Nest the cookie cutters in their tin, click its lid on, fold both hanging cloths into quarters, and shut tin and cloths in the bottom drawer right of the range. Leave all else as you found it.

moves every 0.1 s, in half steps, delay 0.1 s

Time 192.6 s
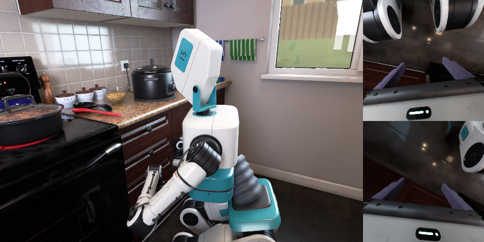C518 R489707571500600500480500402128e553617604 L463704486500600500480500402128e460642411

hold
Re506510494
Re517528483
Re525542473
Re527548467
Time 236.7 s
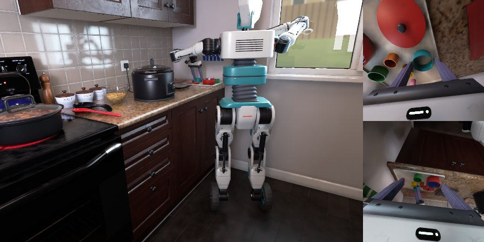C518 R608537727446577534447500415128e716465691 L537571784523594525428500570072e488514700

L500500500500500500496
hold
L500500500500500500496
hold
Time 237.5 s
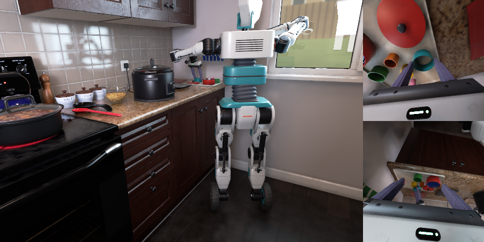C518 R608537727446577534447500415128e716465691 L537571784523594525428500570069e488514700

L500470500
L500454500
L502446498
L502444492
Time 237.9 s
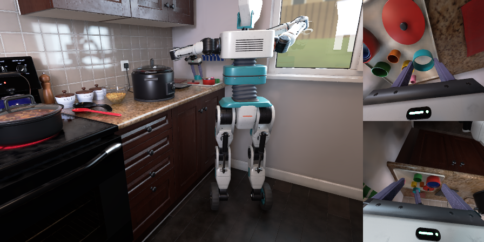C518 R608537727446577534447500415128e716465691 L537562784523594525428500569069e488510701

L507452480500498498500
L515470463500496498500
L522486449500494500500
L524496441498492500500
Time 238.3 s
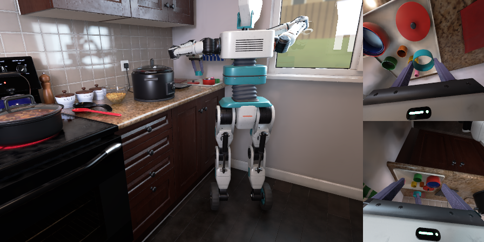C518 R608537727446577534447500415128e716465691 L539554778523594526427499568069e486508699

L526498437498492500500
L526500435498494500500
L526502435498494498500
L526502437498492498500
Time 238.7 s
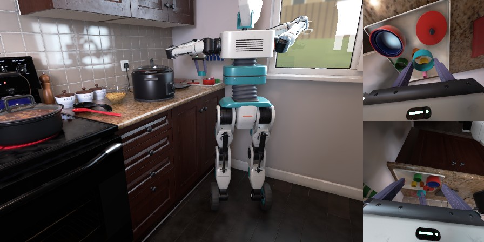C518 R608537727445577534447500415128e716465691 L545554764521594527423499563069e481508693

L526500437498492500500
L526500435498492500500
L526500435498492500500e491490486
L524502437500494500500
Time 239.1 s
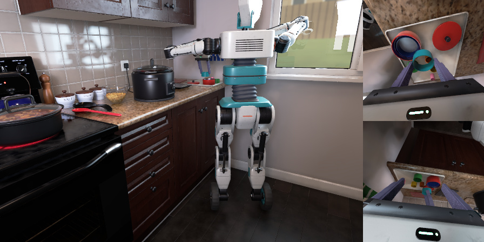C518 R608537727445577534447500415128e716465691 L551554750520594528418500558069e478508688

L524504441500494500500
L518514455498494500500
L513520470
L507524484
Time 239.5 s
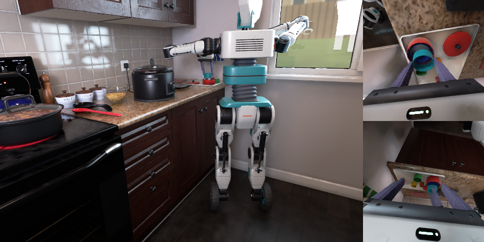C518 R608537727446577534447500415128e716465692 L555557738518594529416499554069e477507686

L502522496
L500514500
L500506500
L500508500
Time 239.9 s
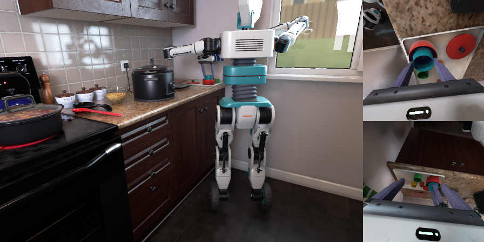C518 R608537727446577534447500415128e716465692 L556560737518594529416500554069e476508685

L500512500
L500514500
L500514500
L500508500
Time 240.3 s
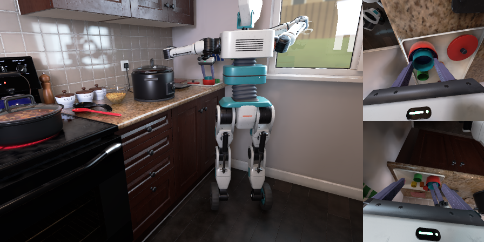C518 R608537727446577534447500415128e716465692 L556563737518594529416500554069e476509685

hold
L500500500
hold
L500500500500498500510
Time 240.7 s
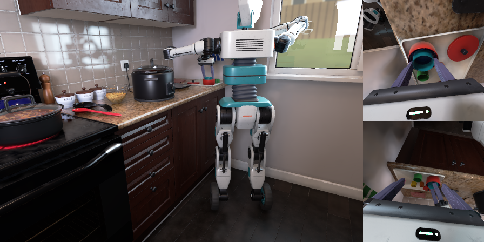C518 R608537727446577534447500415128e716465692 L556563737518594529416500554069e476509685

L500500500500498500506
hold
hold
hold
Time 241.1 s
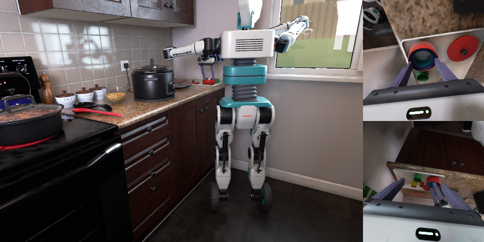C518 R608537727446577534447500415128e716465692 L556563737518594529415500553075e476509685

hold
hold
hold
L500488500
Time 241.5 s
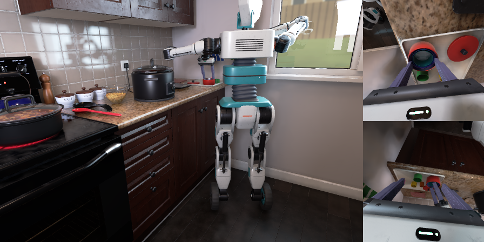C518 R608537727446577534447500415128e716465692 L556563737518594529415500553075e476509685

L502474504
L511472514500502498500
L523480527
L535490539
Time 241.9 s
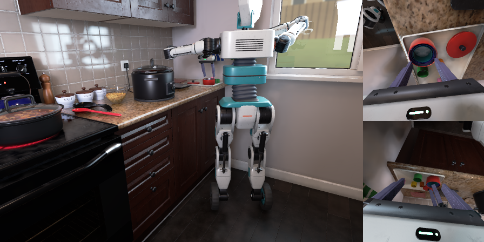C518 R608537727446577534447500415128e716465692 L557559739519594529416500554075e477508687

L542498550
L546502554
L546504554e546504554
L544506552
